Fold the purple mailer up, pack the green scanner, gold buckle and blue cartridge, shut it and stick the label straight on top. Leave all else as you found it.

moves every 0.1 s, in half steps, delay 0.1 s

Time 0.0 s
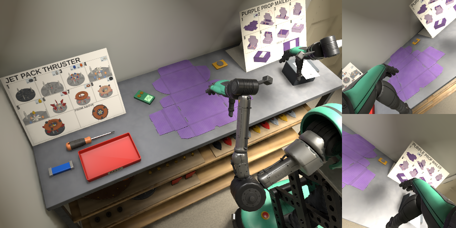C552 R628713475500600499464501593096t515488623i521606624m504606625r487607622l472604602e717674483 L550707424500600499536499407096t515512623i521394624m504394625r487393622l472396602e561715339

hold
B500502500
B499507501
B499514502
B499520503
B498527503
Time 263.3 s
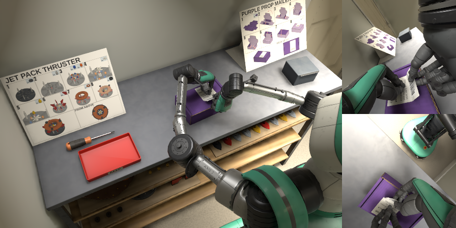C552 R549736454459555573527584452000t515538624i525553625m507552626r490543556l478542551e638710423 L542739465516599501426512434000t514457623i523453625m505451624r490457556l478458551e513703368

Rt500498500i500501500m499502499
Rt500494500i500506500m500506499r500499501l500499501
Ri500509499m500509499r500500503
Rt500497500i499508499m500509499r500499504l501498505
Ri499503500m500509499r500497505l501499503
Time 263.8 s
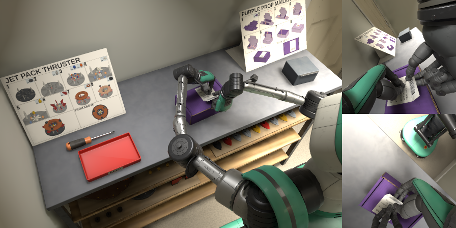C552 R549736454459554574526584453012t515532624i524562625m506558624r490543559l478541553e638709423 L542739465516599501426512434000t514457623i522453625m505451624r490457556l478458551e513703368

R502502494r500498506l501499506
R510496482m500509501e510496506
R520488470498500498500m500508502r500501503l500499504e520484514
R536486484488500492500m500507501r500500502e526468520
R548488512476500486500m500504501e528454522
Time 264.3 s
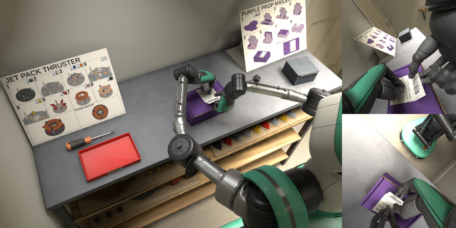C552 R553734451461558571528582449017t515533624i524564626m506566625r490541565l478539559e641706426 L542739465516599501426512434000t514457623i522453625m505451624r490457556l478458551e513703368

R554496542466500482500i500497500m500498501e520452520
R550506556466500480500m500495500l501500500e508458512 L498508498
R530522548478500486500i501498500m500495500e500472506 L504510486
R508530532490502494500e496488502 L510510474
R498524514i500500499 L516510466
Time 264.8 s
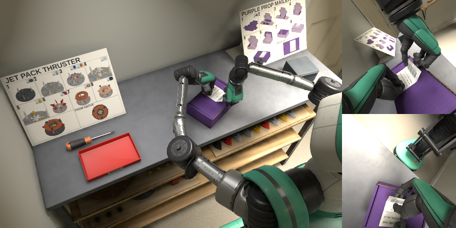C552 R562737460469577556537564433012t515532624i524560626m506559625r490540566l479539560e643697429 L544739463516599502426513434000t513457623i522453625m505451624r490457556l478458551e511704366

Ri500501500 L516510464
L516510466e478506472
Rm500505502 L514510472
Ri500501500m500506502 L500508498
Rm500507502 L484508530
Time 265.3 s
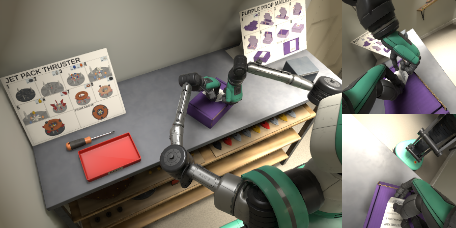C552 R562738460469577556537564433011t515533624i524561625m506558624r490540566l479539560e643697429 L547739456516599501426513434000t514457623i522453625m505451624r490457556l478458551e507706360

L474508546
Rm501508503 L472508550
Rm501509503 L470508550t502490497i499505499m500506499
Rm501510503 L472508550t501494498i500503499m501504500r500500501
Rm501511503 L474508552t501493498r500501502l501501501
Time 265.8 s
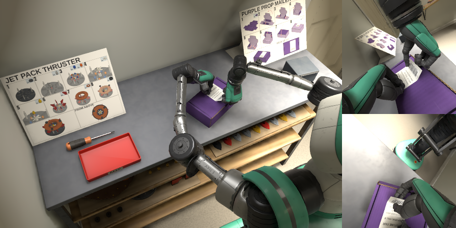C552 R562738461469577556537564433012t515533624i524561625m506557624r490540566l479539560e643697429 L540739468516599500426512434000t516460624i523452625m506454624r490457556l478458551e516701372

L476510550t500491497l501501502
Rm500512504 L486512532t499489496i498505498m499503498
R502508502m500513504 L496512514t499488496m499504498l501500500
Rm500514504 Lt499493498i499502499m499500499
Lt500491497i499503498m500501498
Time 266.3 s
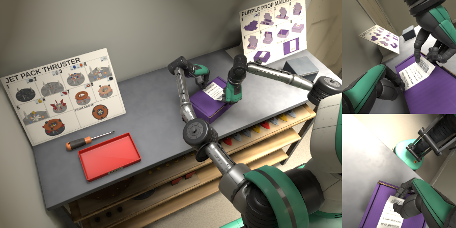C552 R562737461469577556537564433012t515533624i524561625m506558625r490540566l479539560e643697429 L537739474516599500426512434000t516458624i524451625m506453625r490458558l479459553e525696379

Rm501514503 Lt500491497
Rm501515503 Lt500489496i498506498m500504498r500500499l500499499
Lt500489496i498506498r500499499
Rm501515504 L502506502m499504498r500499498
Rm501515504 L512490500l500500499
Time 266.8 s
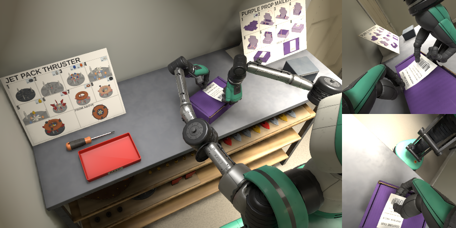C552 R562737461469577556537564433013t515533624i524561625m506559624r490540566l479539560e643697429 L537739474516599501426512434000t516457624i524450625m506452625r490457557l479458552e525696379

L526472496t500494497i499504498m499502498r499499498l500499498
Rm501515504 L544472488t500499499i500501499m500499500r499500500l500500499
Rm501516504 L558488480r500501502l500501502e470516476
L556506480r500501503l501501503
L542518486r500501503l501501503
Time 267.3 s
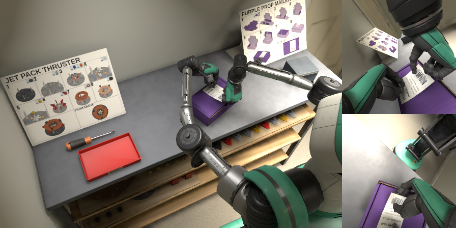C552 R562737461469577556537564433014t515533624i524561625m506561625r490540566l479539560e643696429 L549735470515599501426512434000t516458623i525449625m506451624r490458558l478459552e519699374

L522530492
R502510500 L508532496r500501501
R500502500 L502520500r500500501l500500501
R502496498 L500514500t500494498i498504499m500501500r500500501
R508494492 Lt500489496i498506498m500503499r500500499l500500499
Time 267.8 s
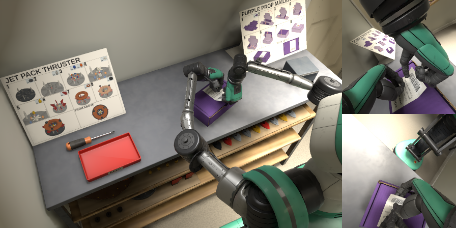C552 R562736461469577556537564433016t515533624i524561625m507566627r490540566l479539560e643696429 L552739469516599501426513434000t516457623i524449625m506452623r490458560l478460554e518702373

R516498486m500509502 Lr500499497l500499498
R520500484m500507501 Li498506498m500504499
R520500484m500506501 Lr500499498l500499498
R518500486m500503500 Lr500499498
R516500486m500501500
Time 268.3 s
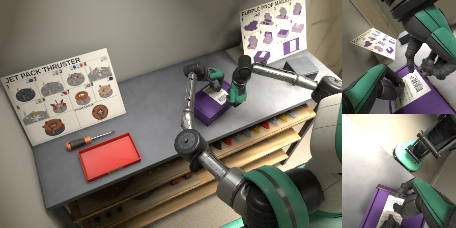C552 R567735457469577556537564433018t515533624i524561625m506570627r490540566l479539560e648697430 L552739470516599502426513434000t516456623i524450626m506453623r490457557l478458552e518702373

R508500492m500498500
R502500498m500493498
Rm500492498
hold
hold
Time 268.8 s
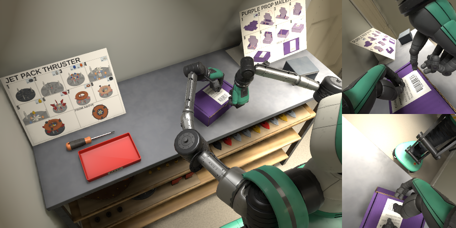C552 R568735456469577556537564433014t515532624i524561625m506562625r490540566l479539560e649698430 L552739470516599502426513434000t516456623i524450626m506453623r490457556l478458551e518702373

hold
R500500502m500499500
R498500504
hold
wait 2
R516488520502488502500
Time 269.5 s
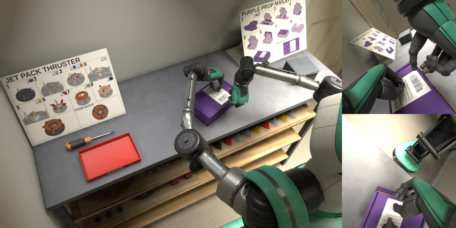C552 R568735456469577556537564433014t515533624i524561625m506561625r490540566l479539560e649698430 L552739470516599502426513434000t516456623i524450626m506453623r490457556l478458551e518702373

R532478540506476504500
R534484554508472506500
R524496556508474506500
R512510548506478504500
R506522536504482502500 L500512496
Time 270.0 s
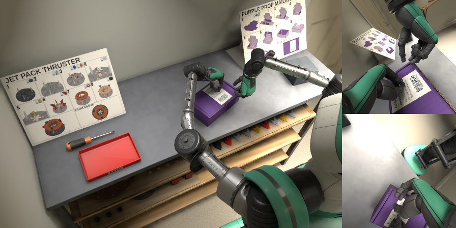C552 R574733468453571552547570447014t515533624i524561625m506561625r490540566l479539560e658696431 L552739470516599502426513434000t516456623i524450626m506453623r490457556l478458551e518702373

R502530522 L506512488
R498532510 L514514478
R498520502 L520514474
L522514474
Rm500507503 L522514476
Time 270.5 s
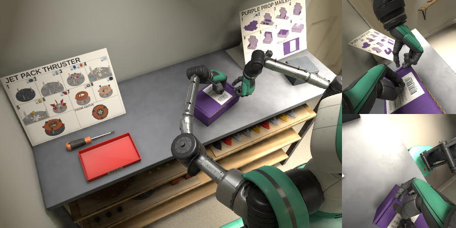C552 R574737471451571551549571449010t515533624i524559625m506555623r490540566l479539560e659698431 L556740465515599502426513434000t516456623i524450626m506453623r490457556l478458551e515705369

R498512500500500500500i500503501m500509503 L520514478
Rm500510503 L520514476
Ri500504501m501512503 L516512480
Rm501513504 L496512502
Rm501514504 L476510524
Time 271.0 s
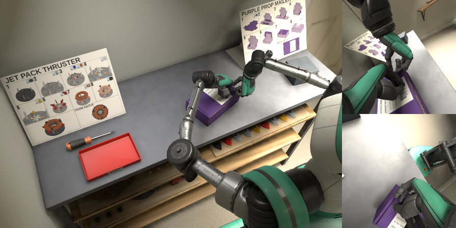C552 R574737471450570551549571450010t515533624i523560625m506556623r490540566l479539560e659698431 L560740460516599501426513434000t516456623i524450626m506453623r490457556l478458551e512706366

Ri501504502m501515505 L462510538
Ri501504502m500515505 L458510542
Rm500516505 L458510542
Ri501505500m500516504 L456510542
Ri501505500m500517504 L458510542
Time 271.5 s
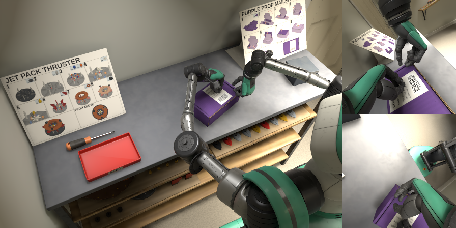C552 R574737471450570551549571450011t515533624i523561626m506558624r490540566l479539560e659698431 L550739470516599501426513434000t516456623i524450626m506453623r490457556l478458551e519702374

L460510540
Ri501504501m500518504 L474512526
L488512510
Rm500518504
Rm501518504
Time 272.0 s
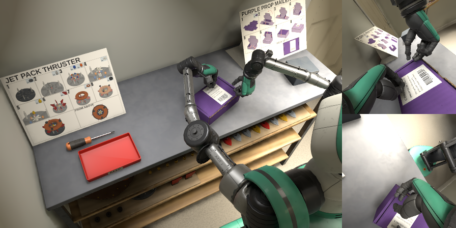C552 R574736471450570551549571450013t515533624i524562625m506559625r490540566l479539560e659698431 L546739475516599501426513434000t516456623i524450626m506453623r490457556l478458551e525698379

Rm501519504 L494506504
L492472502
R502510500t500496500i500506501m500523503 L492436494t500491497m500502499e480472494
R512478498t500491500i500513501m500530502 L486426468t500501500i500497500m500493501r500501502l501501501e446482470
R526446494t500486500i500519500m499536500 L478440438t499520502i502481501m501478502r500501503l501503503
R546434496t500483501i500522499m499531496 L471458420t499531502i501471500m501467502r500502508l501502507
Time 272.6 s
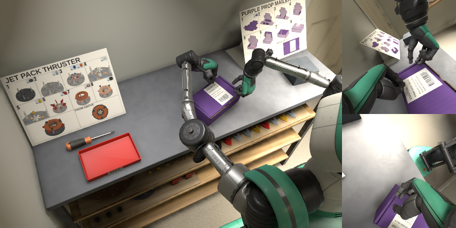C552 R575733471451571550550570449034t515527624i524571626m506581627r490540566l479539560e661696432 L543727471515599501426512434000t516457623i524447626m506449624r490457557l478459552e515696372

R566438498t500485500i500512499m500508498 L469462414t499530501i501474500m500476501r500502507
R580448503i500503500m501491500 L471468412i498483499m499484499l500500504
R584454503i500498500m501485501 L471468412t500507499r500500502
R582458503 L469468414498502500500r500500502l500500501
R576460503m500495500e564474488 L467470414m500499500r500500501e459492426
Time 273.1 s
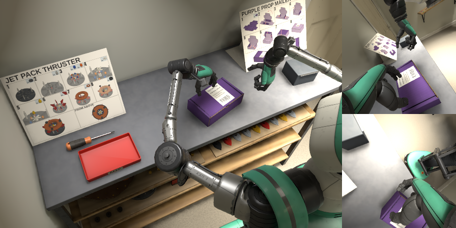C552 R595718471450570551549571450062t515510624i524585625m506587625r490540566l479539560e678692431 L535718448515599501426512434059t515490625i524416626m506416625r490459565l478461559e499698352

R548476502e540476492 L467470414e463488424
L471470420
R500502500 L480482450
hold
L498500500
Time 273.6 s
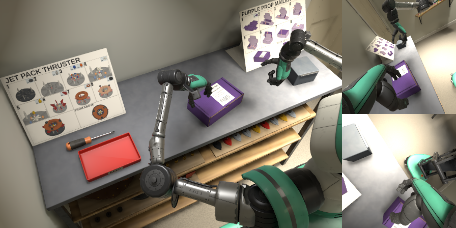C552 R603713471451571551549571449060t515509624i524585625m506584625r490540566l479539560e684689429 L528711430515599501426512434060t515490624i523415626m506415625r490460566l478461559e492696338

hold
hold
hold
R500498498
R500498498
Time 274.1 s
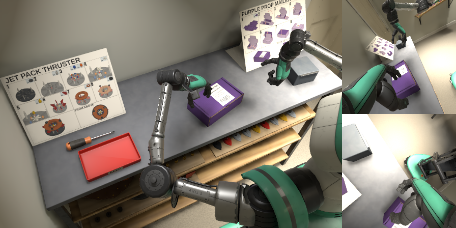C552 R603713471451571551549571449060t515509624i524585625m506584625r490540566l479539560e684689429 L528711430515599500426512434060t515490624i523415626m506415625r490460566l478461559e492696339

hold
hold
hold
hold
hold
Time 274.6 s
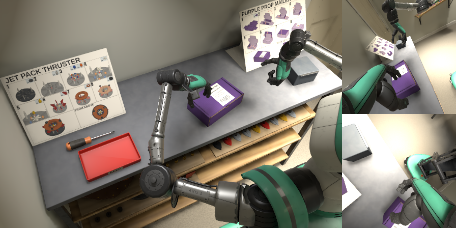C552 R603713471451571551549571449060t515509624i524585625m506584625r490540566l479539560e684689429 L528711430515599500426512434060t515490624i523415626m506415625r490460566l478461559e492696339

hold
hold
hold
hold
hold
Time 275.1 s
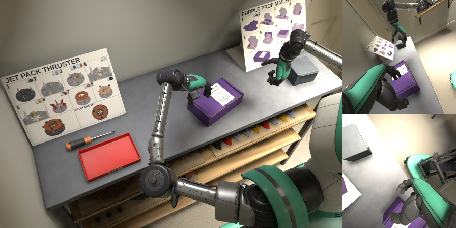C552 R603713471451571551549571449060t515509624i524585625m506584625r490540566l479539560e684689429 L528711430515599500426512434060t515490624i523415626m506415625r490460566l478461559e492696339

done
